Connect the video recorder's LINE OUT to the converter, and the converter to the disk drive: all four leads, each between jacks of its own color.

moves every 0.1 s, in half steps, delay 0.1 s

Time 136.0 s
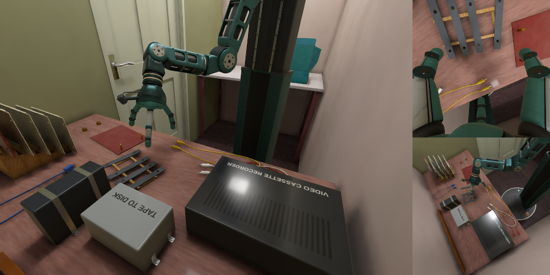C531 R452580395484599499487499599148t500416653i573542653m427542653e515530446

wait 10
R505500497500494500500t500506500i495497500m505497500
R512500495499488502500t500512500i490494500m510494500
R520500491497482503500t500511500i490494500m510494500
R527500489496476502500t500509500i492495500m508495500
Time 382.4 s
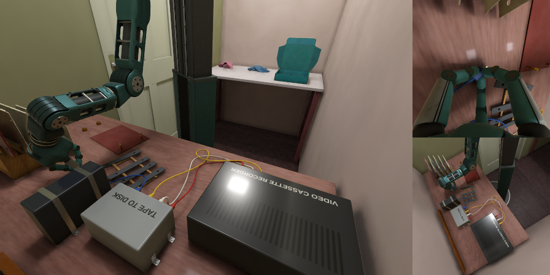C531 R391604374494591542591487540010t500486652i509505649m487508652e433546419

R516504503497500547500
R516504503498498550500
R514506501497498547500
R509506502498498534500
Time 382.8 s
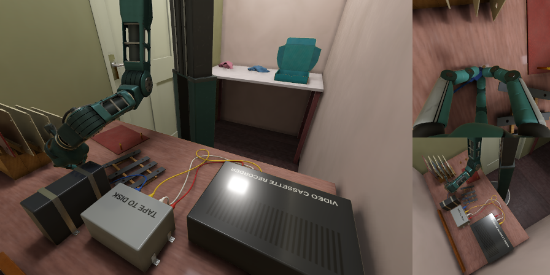C531 R393604374467585540590516540010t500486652i509505649m487508652e439548423

R506506502499500523500
R503504503501500514500t500502499m505498497
R503504503501496506500t500501499m504499498
R505502507498484493500t500501500m501500500
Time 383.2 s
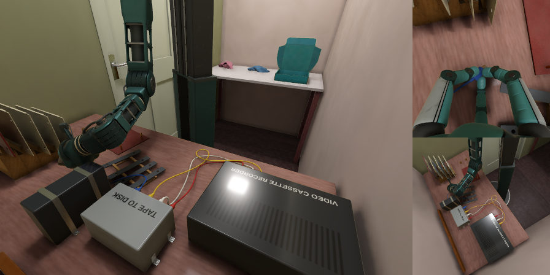C531 R394604375454579539586530540010t500486652i509505649m487507652e440548423

R510500510495472481500t500501500i501500500m499500500
R510498510487474471500t500499500i501501500m499501500
R508496509478482464500i502501500m499501500
R505498507475488461500i501501500
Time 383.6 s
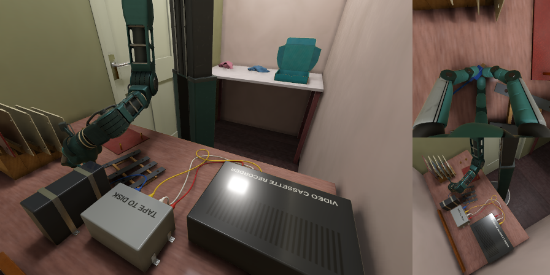C531 R396604376462589526583520552012t500485652i510506649m486508652e440550437

R505498504475492464500i499500500
R506498502477494465500
R503498503481496469500
R502500501490498481500
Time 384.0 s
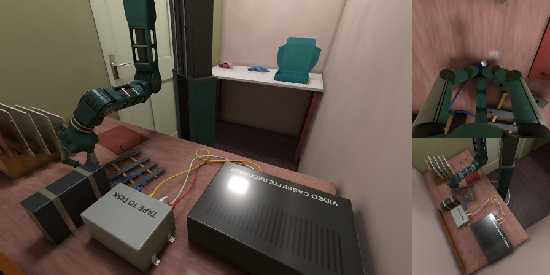C531 R398604376487599507584507554013t500484652i510506649m485508652e441551444

hold
hold
hold
R500500500t500499500
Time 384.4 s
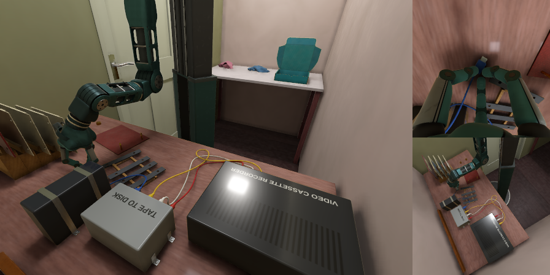C531 R398604376492600505584504555012t500485652i510506649m485508652e441551444

hold
R499500502501490498500
R497500503499476494500
R492500506494474492500t500499500i501501501
R484498507488480490500i503502502
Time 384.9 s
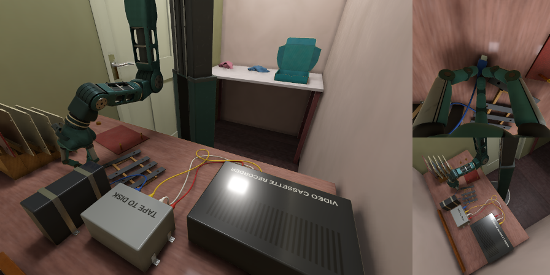C531 R398604376495600503577502564013t500484652i510506649m485508652e442551446

R482498506488488490500i504502502
R486502504492496494500t500499501
R492504501495500496500i502501501
R498504499495500496500
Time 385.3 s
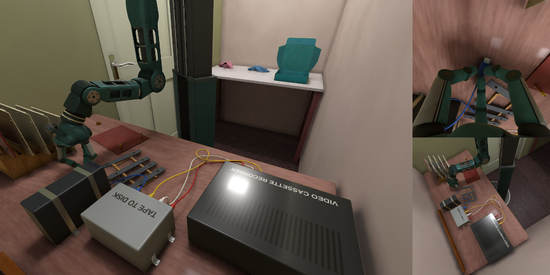C531 R395604377501600495572502569016t500482653i513507651m485508652e443550447

R500502500i502501501
hold
hold
Ri503502502
R500500500500506500500
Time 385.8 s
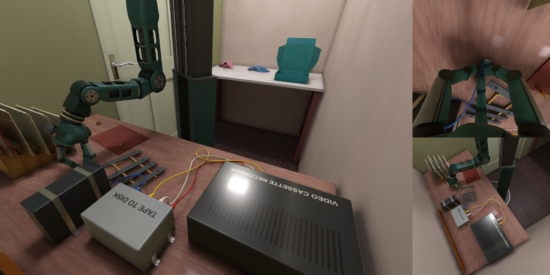C531 R395604377502600494572503569016t500482653i512507651m485508652e443550447

R498498499500514500500t500502500i502501502m501499500
R496498499500530500500t500504499i499500500m504498499
R494498501500544500500t500507497i494497497m508495496
R493500502502558501500t500508496i491495495m510494495
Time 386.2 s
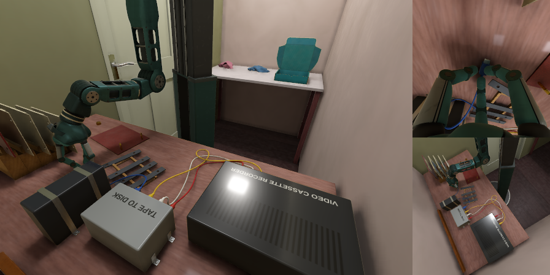C531 R394604377501600494583503556013t500485652i513507652m488507652e443551447

R492500504503568500500t500504498i495497497m505497497
R492500504501574498500t500497502i504502503m496502503
R495500503503576500500t500499503i502501504m498501504
R496500505503574500500
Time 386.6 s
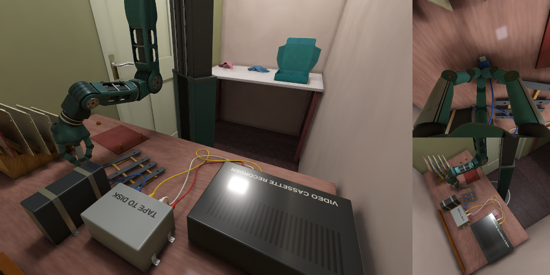C531 R393604378498600496600502501007t500488652i511506651m490506652e440550440

R498500506501572498500t500503501i498499501m503498501
R499500507501562498500t500505500i496498500m505497500
R501500506503550500500t500505500i496498500m505497500
R500500503503534500500t500505500i496498500
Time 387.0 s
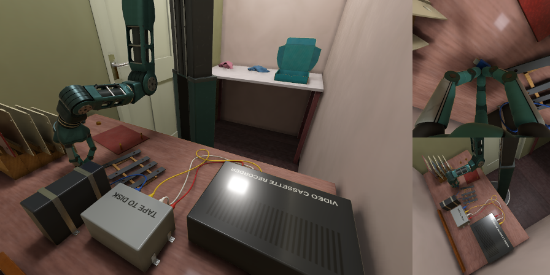C531 R392604380497600498589502455000t500492653i508505653m493504654e437550433

R500500500501520498500t500503498i497498498m505497497
R500502500t500507496i492495495m510494494
R500502500500502500500t500511494i487493492m514492491
hold
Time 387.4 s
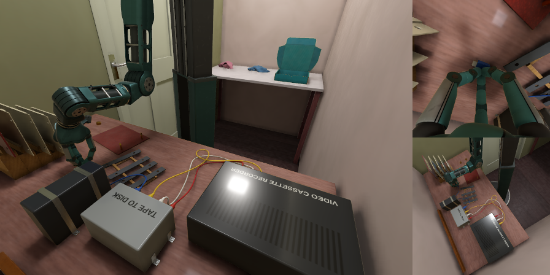C531 R392604380497600499585502447000t500493653i507504652m494503653e436549432

Rt500511495
Ri488493493m514492492
hold
R499500504500496497500
R497496510501490493500m514492491
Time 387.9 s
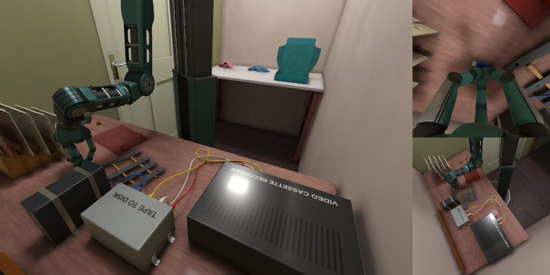C531 R392604380498600499585501448000t500493653i507504653m494503654e436549432

R493496515500486490500
R490498518498490490500t500505497i494497497m507496496
R492502516496496492500i495497497m506496496
R495504509497498495500t500504497i495497497
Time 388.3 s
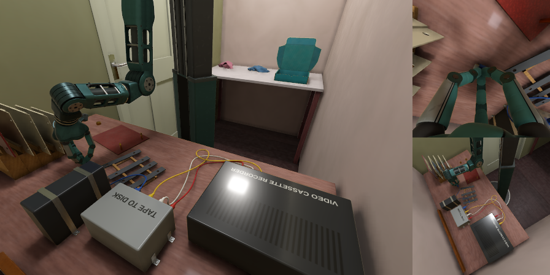C531 R391603384505600497589494454000t500493653i507504653m494504654e436550434

R499506504
hold
Rm506497497
R500504500
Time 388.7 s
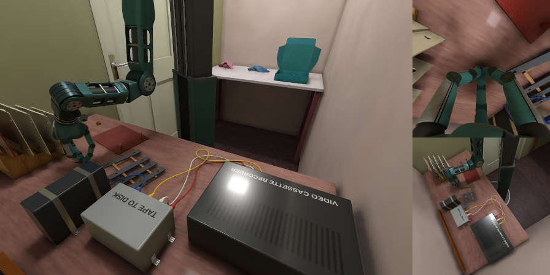C531 R391604384506600497589493455000t500492653i507504653m494504653e436550435

hold
Ri495497497
Rt500504498
R500504500498500496500
R499502502493498486500
R499502502493496484500i496498498m505497497
R501502498496496489500t500500499i499499499m501499498
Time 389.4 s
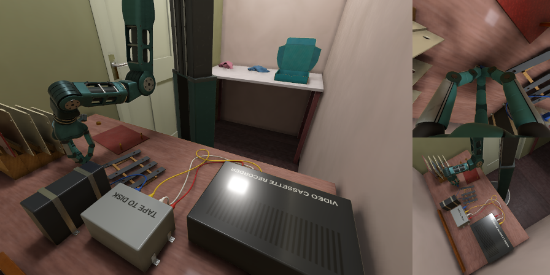C531 R390604384512599494589486456000t500492653i507504653m494504653e435550435

R505500497498496496500t500496499i503502499m496502499
R508500496500494500500t500493500i506503500m493504500
R507500498502494504500t500495500i505503500m495503500
R506500499502496507500t500495500i505503500m494503500
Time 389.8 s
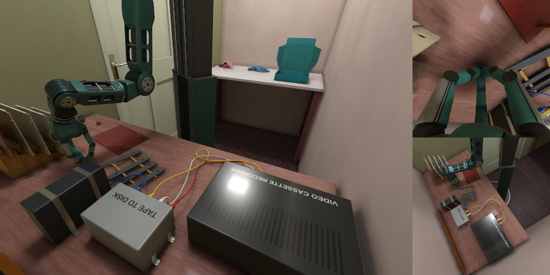C531 R392604383514599494590484460010t500486652i511507652m489507653e435550435

R504500498504496508500t500495500i505503500m495503500
R505500497504496508500
R505500497504496508500t500495500i504503500m496503500
R506500499504496508500
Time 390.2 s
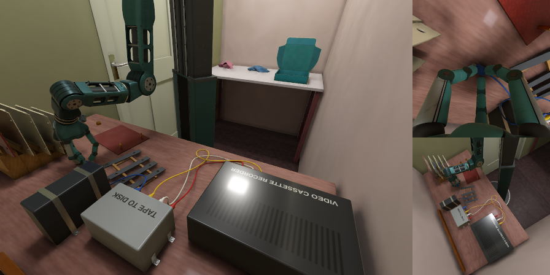C531 R393604383509599496592490462020t500481652i516509652m484509652e437550436

R506502499504496508500t500496500i504502500m496502500
R504502498504498508500
R503502500502500507500
hold
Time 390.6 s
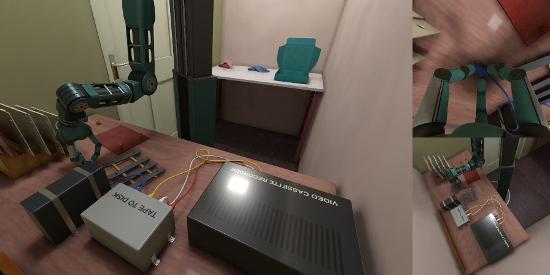C531 R394604383503600499593497464029t500477652i520511652m480512652e438550436

hold
hold
R501502498505510512500t500498500i501501500m499501500
R504504495511518522500
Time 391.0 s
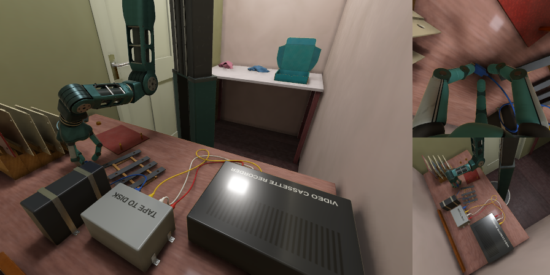C531 R394604383499600501592501461030t500476652i520512652m480512652e438550436

R504508495512512526500
R500508497511504525500
R500506500509502518500
R499504502507500511500t500502500i498499500m502499500
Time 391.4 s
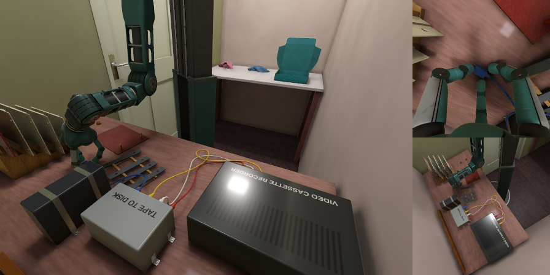C531 R393606383482598509588520456033t500475652i521512652m479512653e438550433

R496502502504500508500m503498499
R496500502504500508500t500505498i493496497m507496497
R496502502507500511500t500508497i490494495m511494495
R499502502507500514500t500507497i491495496
